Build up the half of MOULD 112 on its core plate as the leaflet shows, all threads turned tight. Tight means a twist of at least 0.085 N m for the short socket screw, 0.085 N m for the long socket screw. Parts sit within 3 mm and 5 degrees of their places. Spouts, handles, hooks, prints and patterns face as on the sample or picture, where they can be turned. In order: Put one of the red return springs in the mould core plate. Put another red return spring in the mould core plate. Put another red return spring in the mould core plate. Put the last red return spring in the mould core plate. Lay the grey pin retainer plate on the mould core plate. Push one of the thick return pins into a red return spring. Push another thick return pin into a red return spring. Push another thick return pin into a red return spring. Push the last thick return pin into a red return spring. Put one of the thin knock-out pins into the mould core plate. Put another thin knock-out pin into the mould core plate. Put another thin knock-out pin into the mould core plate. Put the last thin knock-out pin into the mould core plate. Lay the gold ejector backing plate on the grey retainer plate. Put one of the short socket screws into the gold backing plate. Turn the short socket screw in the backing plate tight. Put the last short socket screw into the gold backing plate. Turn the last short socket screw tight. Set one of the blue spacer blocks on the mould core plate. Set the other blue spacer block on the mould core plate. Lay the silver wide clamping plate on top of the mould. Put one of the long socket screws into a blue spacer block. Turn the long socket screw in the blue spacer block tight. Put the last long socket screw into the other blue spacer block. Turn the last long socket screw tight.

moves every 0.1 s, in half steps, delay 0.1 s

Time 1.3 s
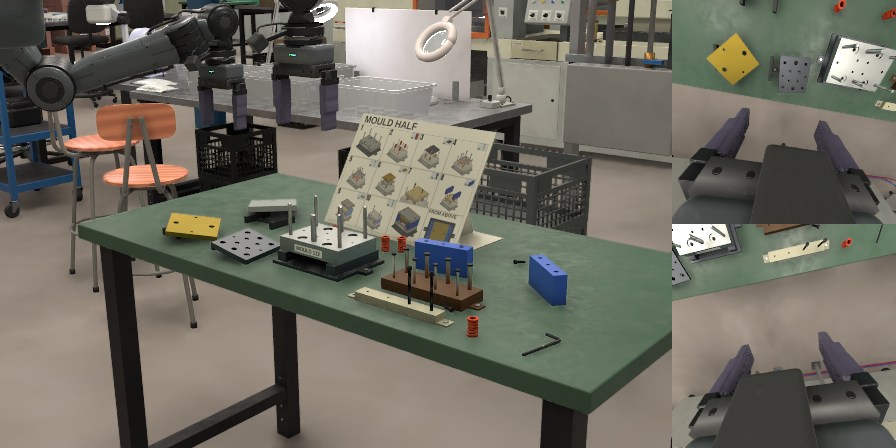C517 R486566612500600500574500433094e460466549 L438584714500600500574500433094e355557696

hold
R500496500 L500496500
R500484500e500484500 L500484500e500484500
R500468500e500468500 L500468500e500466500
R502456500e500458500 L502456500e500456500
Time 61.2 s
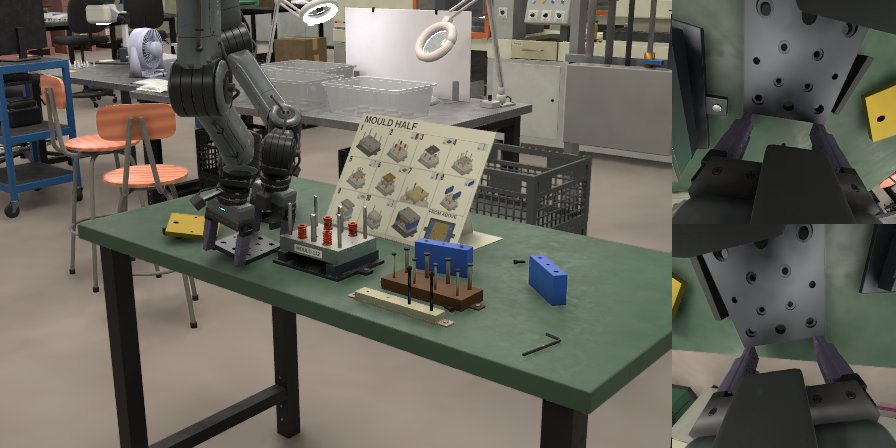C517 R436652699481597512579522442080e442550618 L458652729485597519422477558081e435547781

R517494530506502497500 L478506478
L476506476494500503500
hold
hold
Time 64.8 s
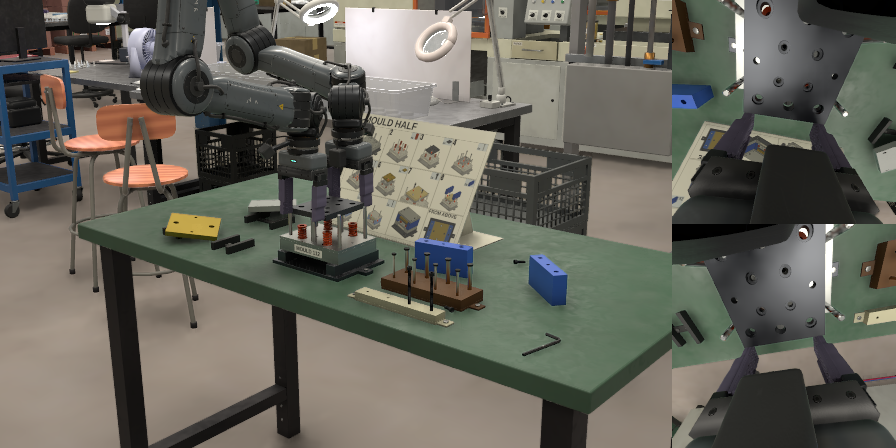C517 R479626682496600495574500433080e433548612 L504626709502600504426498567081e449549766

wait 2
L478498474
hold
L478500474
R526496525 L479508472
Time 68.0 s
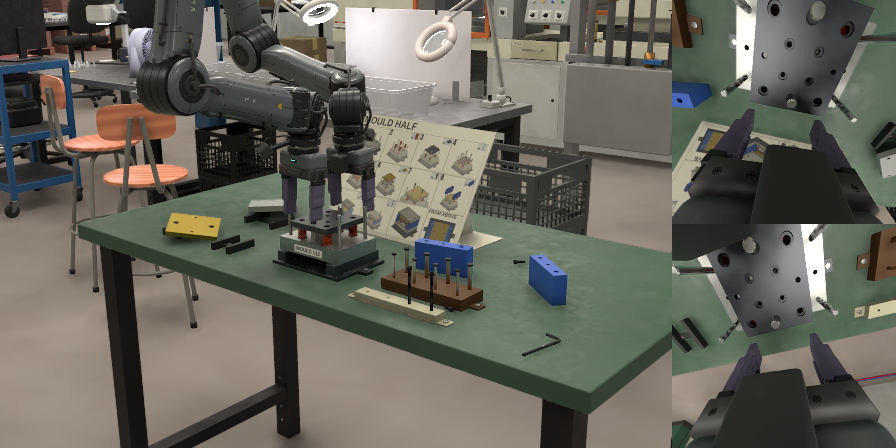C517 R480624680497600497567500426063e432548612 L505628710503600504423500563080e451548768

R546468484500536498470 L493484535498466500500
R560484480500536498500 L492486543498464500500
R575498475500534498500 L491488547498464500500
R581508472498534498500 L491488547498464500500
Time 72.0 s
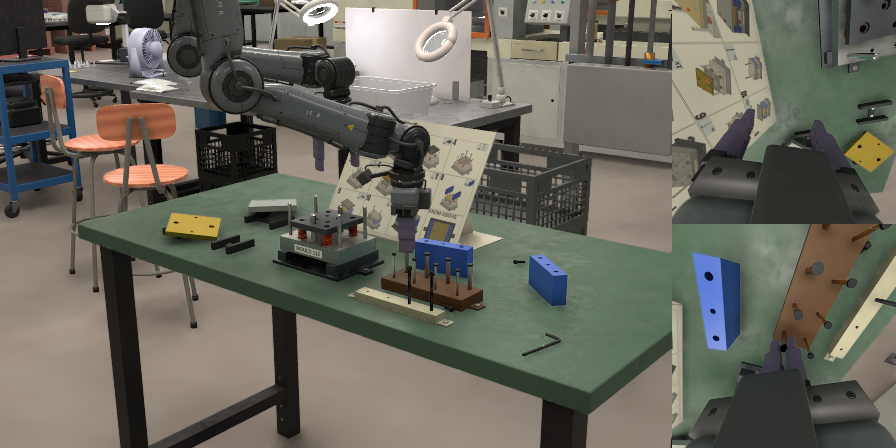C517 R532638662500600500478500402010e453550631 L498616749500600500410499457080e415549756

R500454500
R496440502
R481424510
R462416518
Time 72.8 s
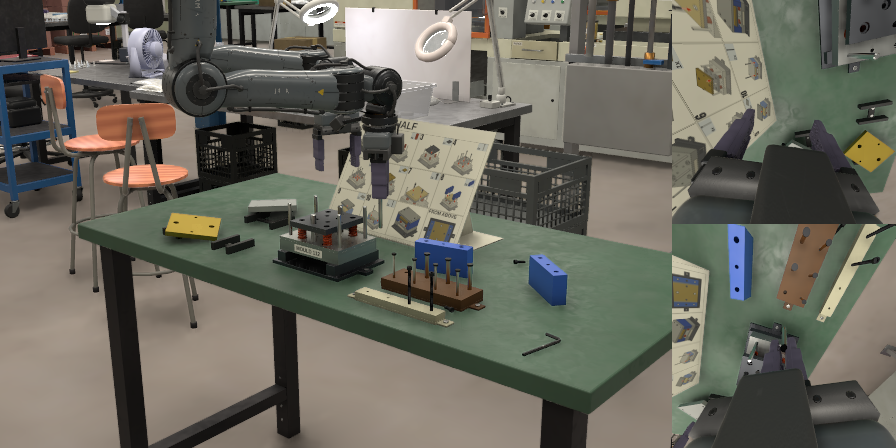C517 R517611670501600500478500402010e437551629 L498616749499600500410499457080e415549756

R414458542
R416462540500500502500
R430478535
R447498527
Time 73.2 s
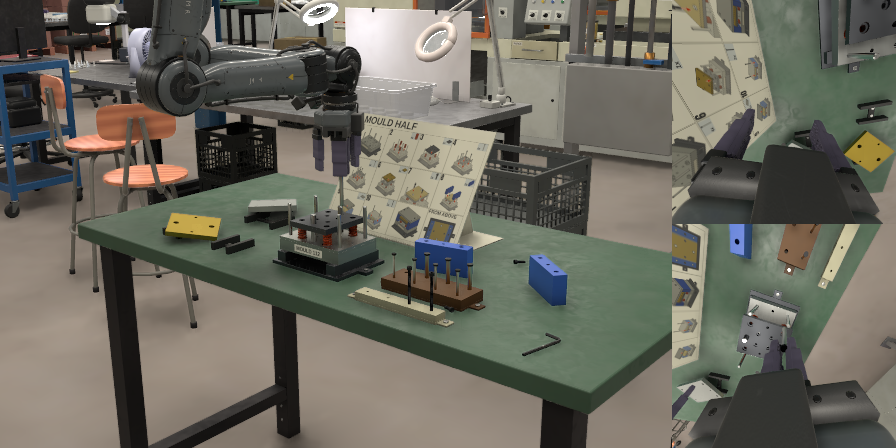C517 R498602679500600500478500402010e429549621 L497616749499600500410499457080e415549756

R470520515
R485534507
R496532502
R500522500
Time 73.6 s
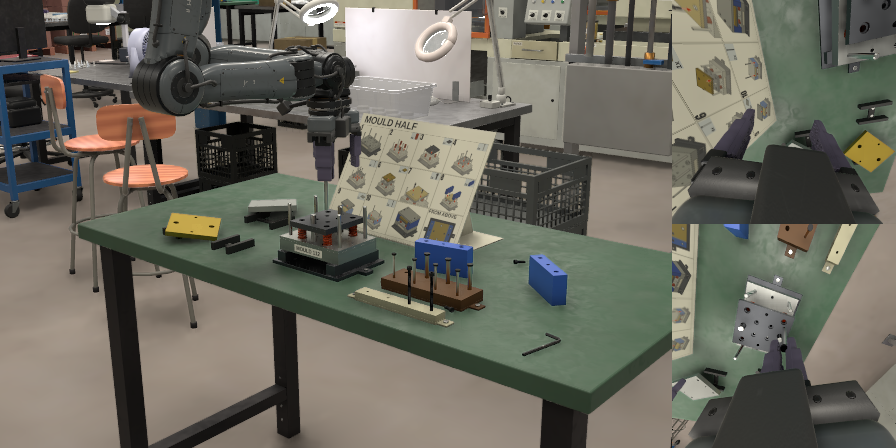C517 R492607682500600500478500402010e429548617 L498616749500600500410499457080e415549756

R502510500
hold
R500500500
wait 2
R500508500
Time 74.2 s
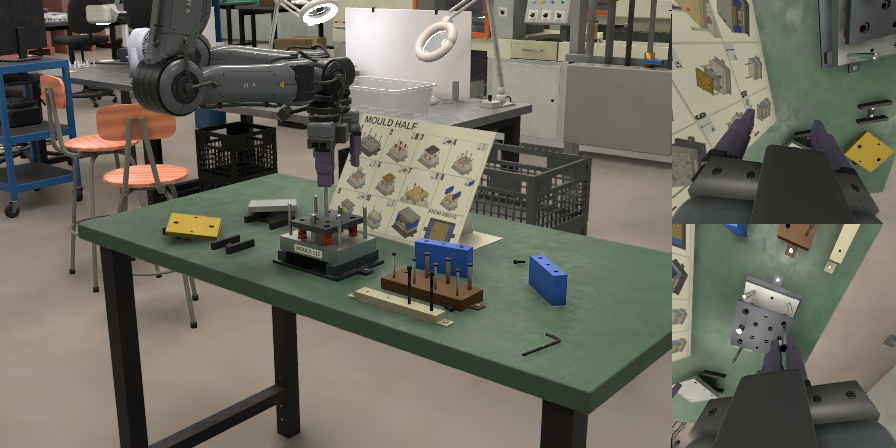C517 R492609682500600500478500402010e429548617 L498616749500600500410499457080e415549756

R500518500
R500524500
R500528500
R500522500
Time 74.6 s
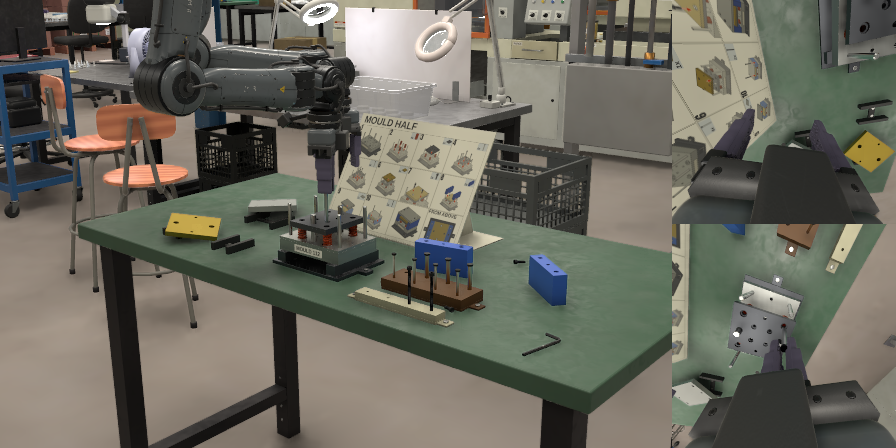C517 R492614682500600500478500402010e429548617 L498616749500600500410499457080e415549756

R500514500
R500508500
R500506500
R500504500
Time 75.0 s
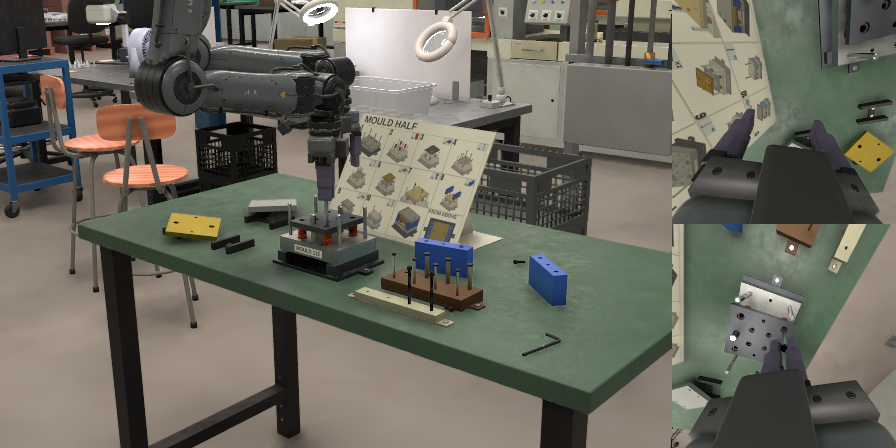C517 R492617682500600500478500402010e430549617 L498616749500600500410499457080e415549756

hold
hold
R500508500
R500518500
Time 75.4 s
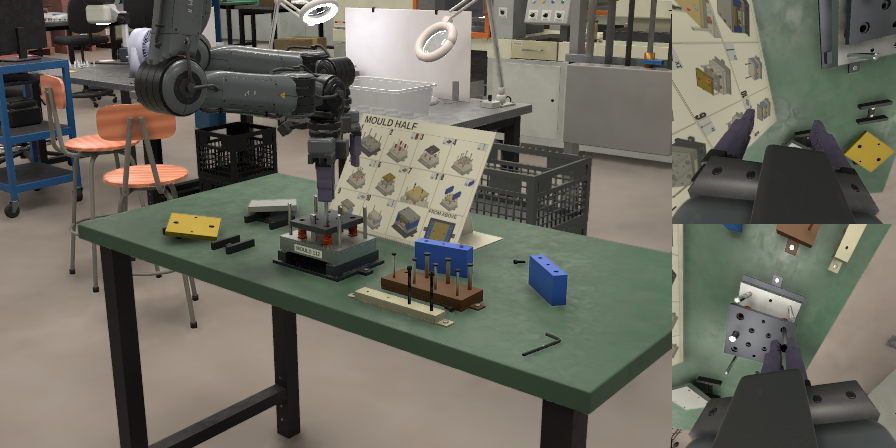C517 R492617682500600500478500402010e430549617 L498616749500600500410499457080e415549756

R500528500
R500536500
R500540500
R500540500
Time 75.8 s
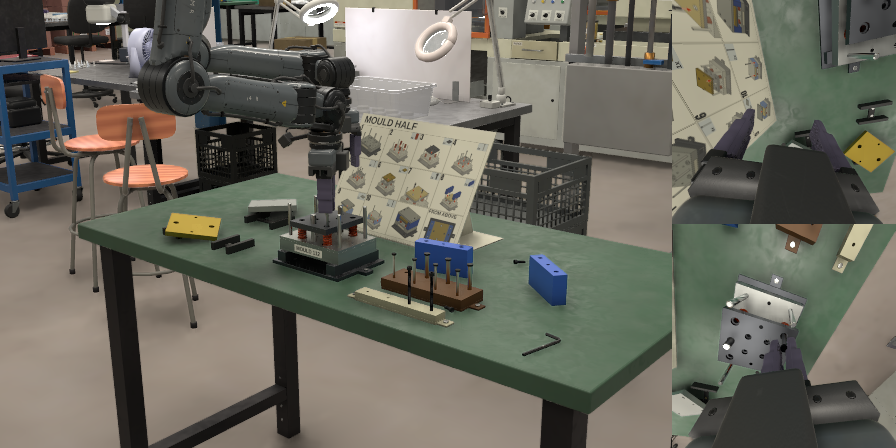C517 R492624682500600500478500402010e431549618 L498616749500600500410499457080e415549756

R500532500
R500522500500500500510
R500512500500500500505
hold
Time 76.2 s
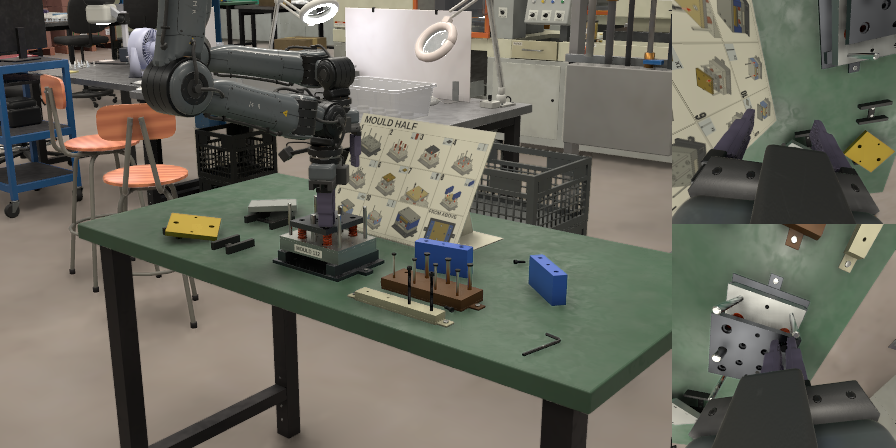C517 R492631682500600500478500402010e432549619 L498616749500600500410499457080e415549756

hold
hold
hold
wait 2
R500488500
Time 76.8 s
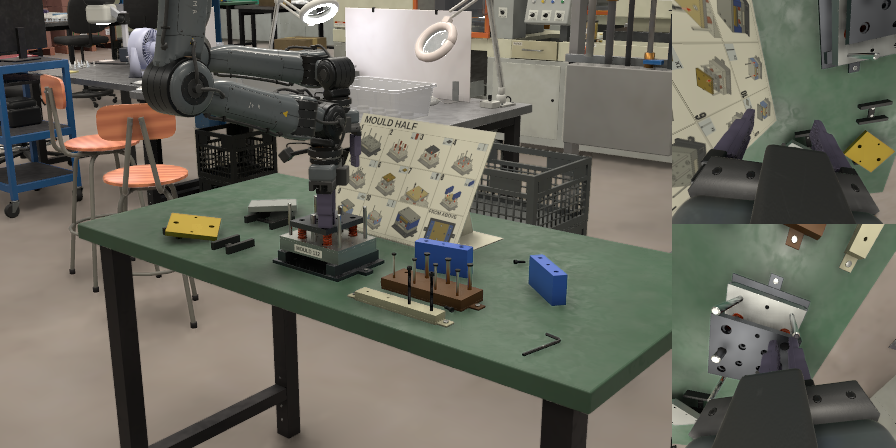C517 R492631682500600500478500402015e432549619 L498616749500600500410499457080e415549756

R500472500
R500452500
R502438498
R511446493
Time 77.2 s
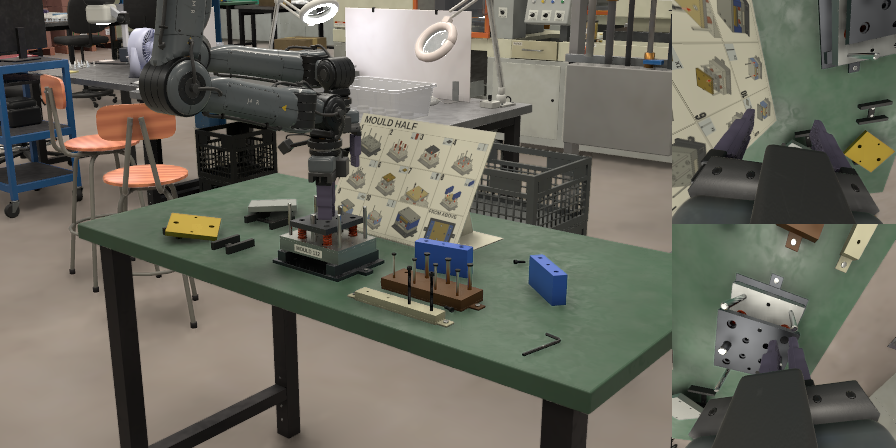C517 R492624682500600500478500402015e431549618 L498616749500600500410499457080e415549756

R521466486500500500511
R543492476
R562514466
R576524459
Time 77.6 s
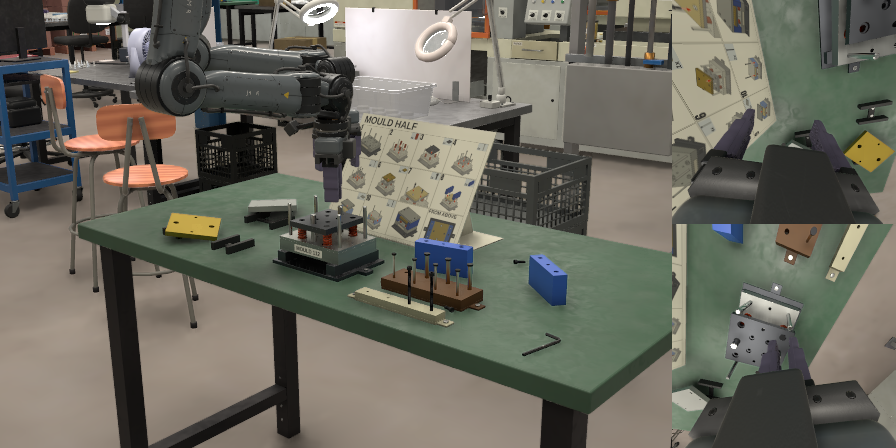C517 R497617679500600500478500402022e430549620 L497616749499600500410499457080e415549756

R583526454
R583528452
R583528452
R583528452
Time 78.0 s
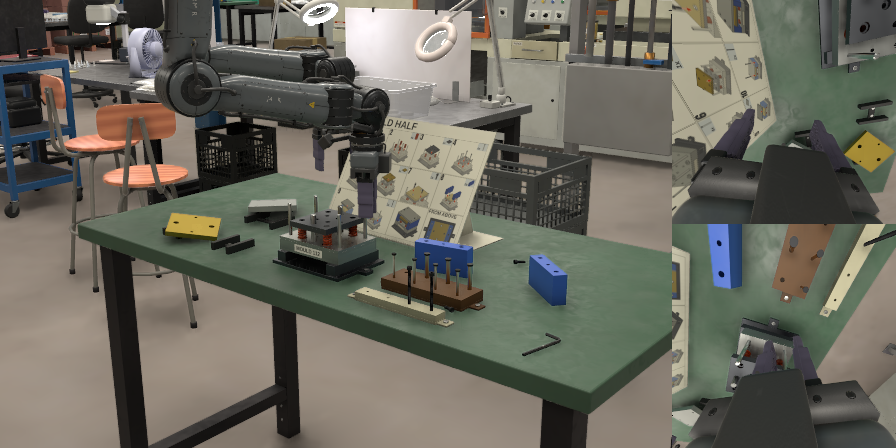C517 R515623669500600500478500402026e436551627 L498616749500600500410500457080e415549756

R583526454
R577524455e568498501
R568522460
R549516471
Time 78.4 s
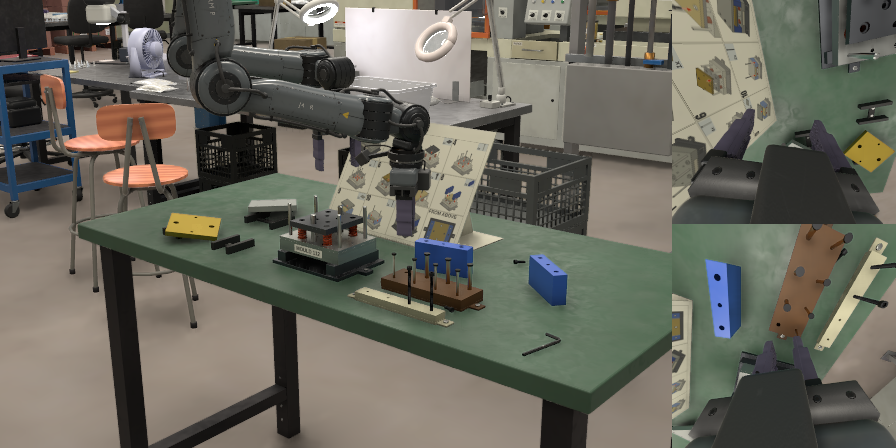C517 R533629659500600500478500402026e451551630 L498616749500600500410500457080e415549756

R530508483
R513504491
hold
hold
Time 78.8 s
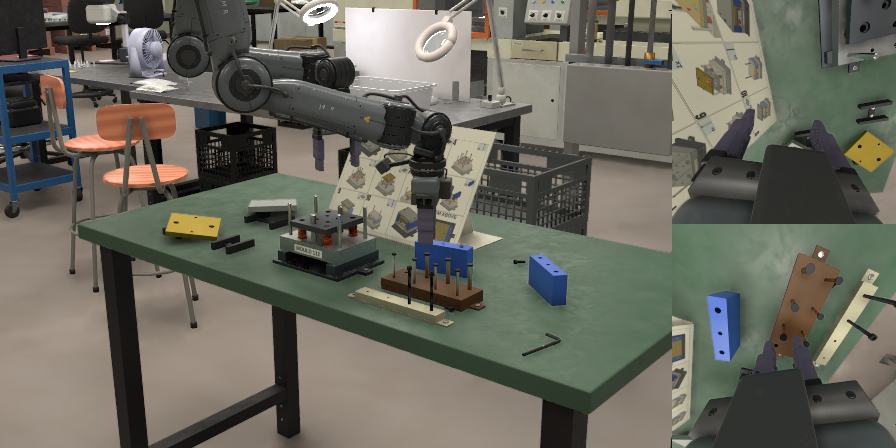C517 R541631654500600500478500402026e458550630 L498616749500600500410500457080e415549756

hold
hold
R500508500500500500491
R500516500
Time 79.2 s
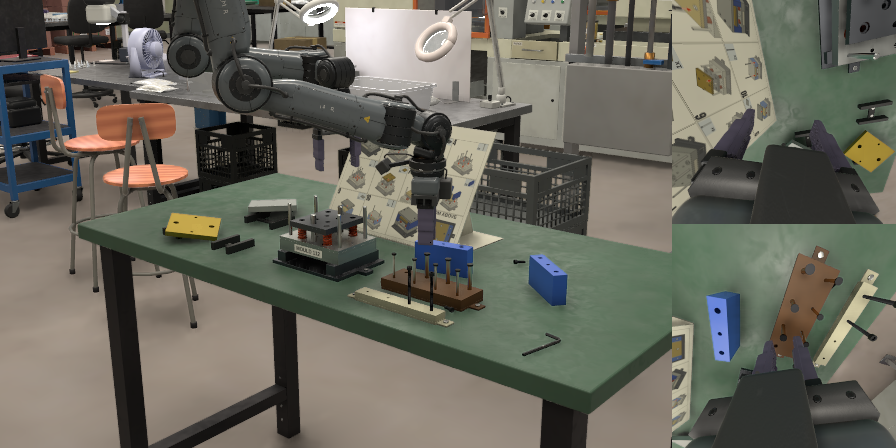C517 R541631654500600500478500402026e458550630 L498616749500600500410499457080e415549756

R502522500
R502526500
R502524502
R500518502
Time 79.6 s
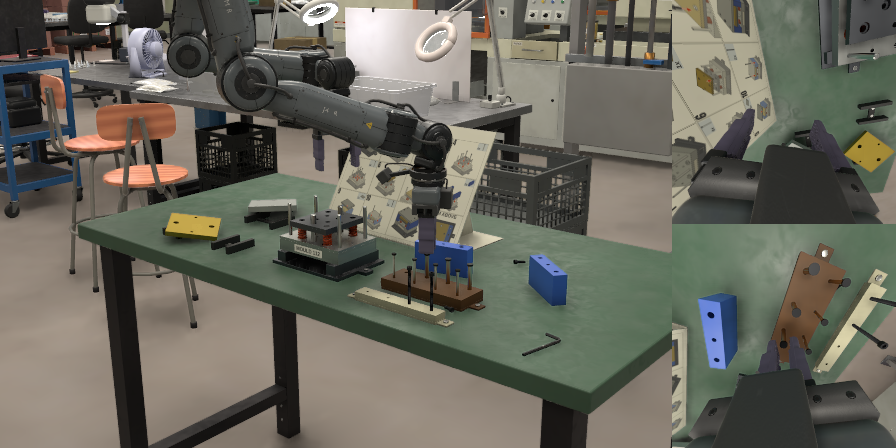C517 R541637654500600500478500402017e460549630 L498616749500600500410499457080e415549756

R500510500
hold
hold
R500500502500500500489
hold
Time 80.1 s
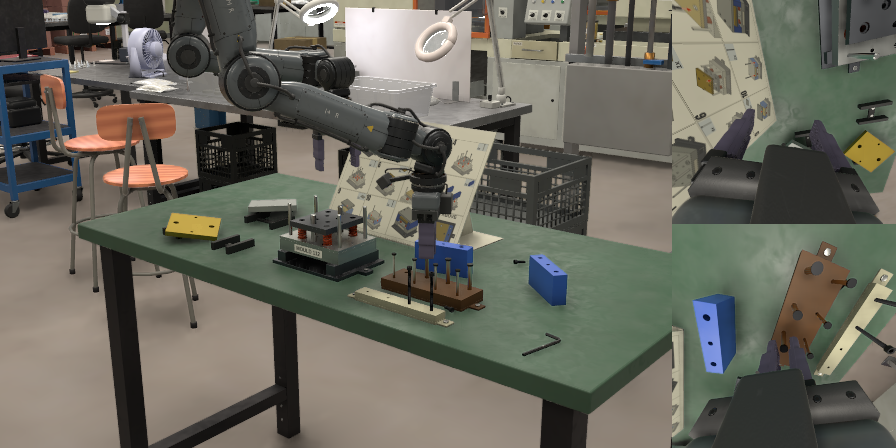C517 R541638654500600500478500402017e461549630 L498616749500600500410499457080e415549756

hold
hold
hold
hold
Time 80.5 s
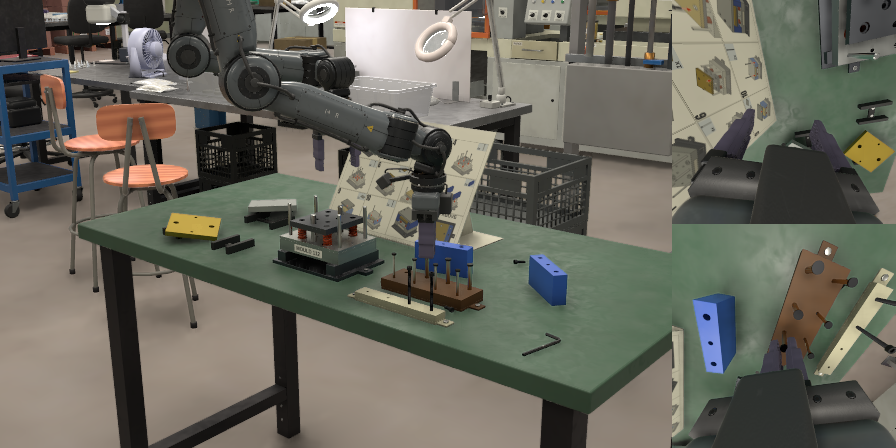C517 R541639654500600500478500402011e461549630 L498616749500600500410499457080e415549756

hold
R500498500500500500496
hold
R500500500
hold
R500498500
R500486500
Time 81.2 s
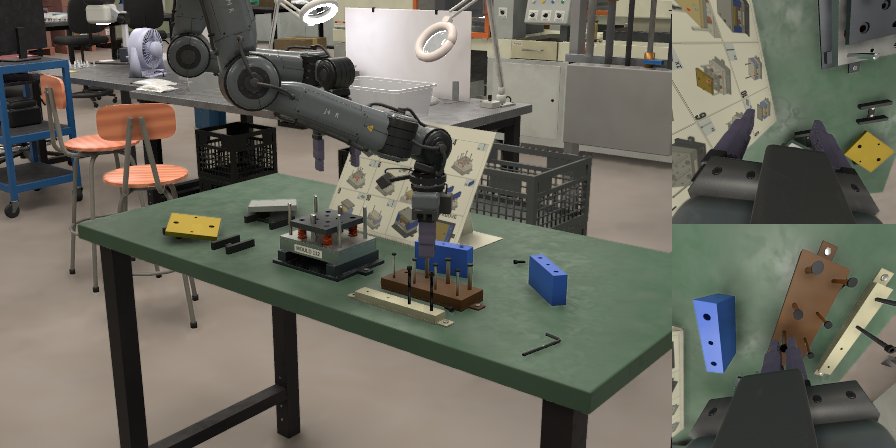C517 R541638654500600500478500402010e461549630 L498616749500600500410499457080e415549756

R500474500
R500456500
R498440504
R487426515
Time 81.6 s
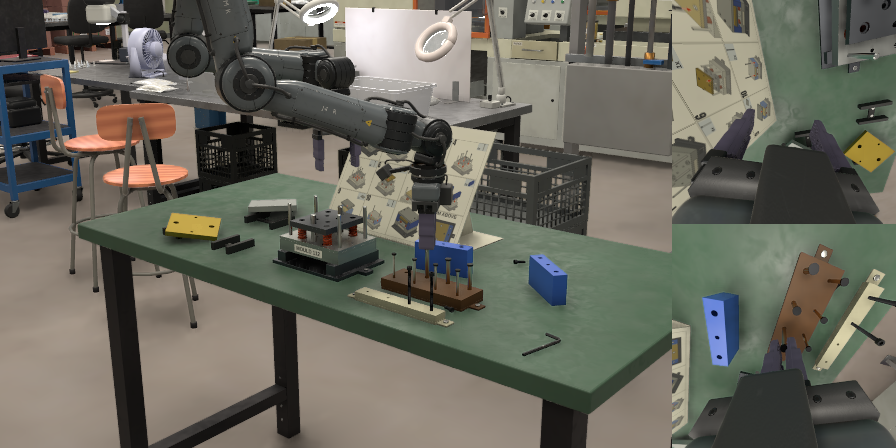C517 R541632654500600500478500402010e459550630 L498616749500600500410499457080e415549756

R473420532
R457432552
R445448567
R437460574
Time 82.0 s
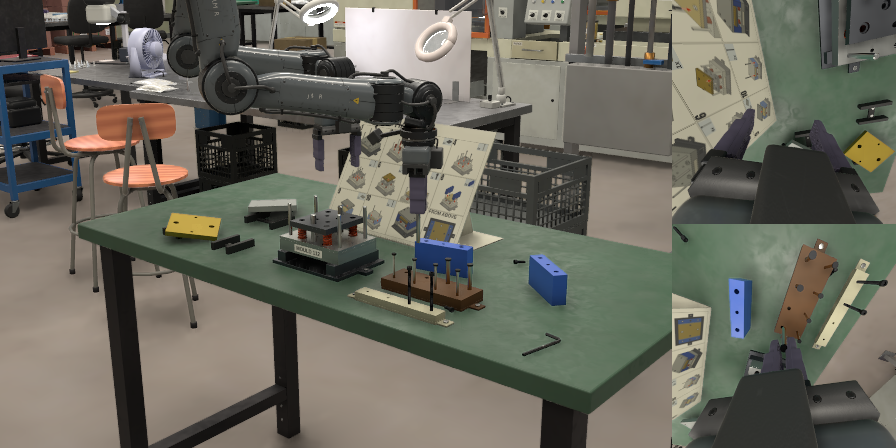C517 R535616661500600500478500402010e450551633 L498616749499600500410499457080e415549756

R436466576
R436468576
R438466576
R439466574
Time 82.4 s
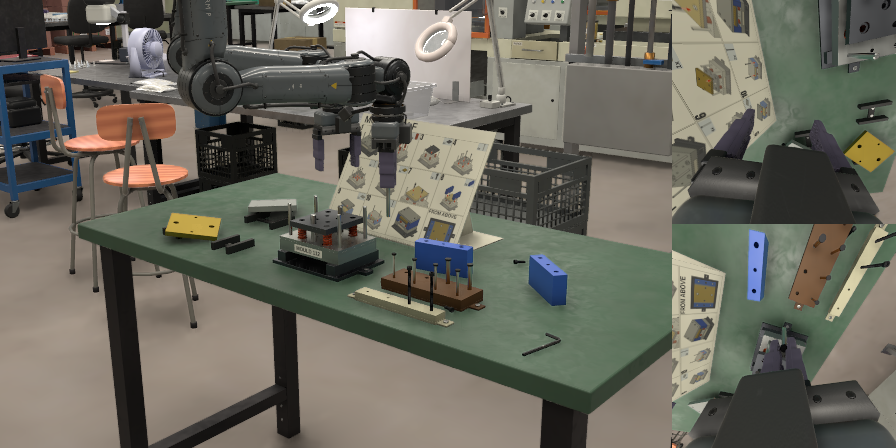C517 R521608678500600500478500402010e443551633 L498616749499600500410499457080e415549756

R441470571
R450486559
R462502544
R477522526
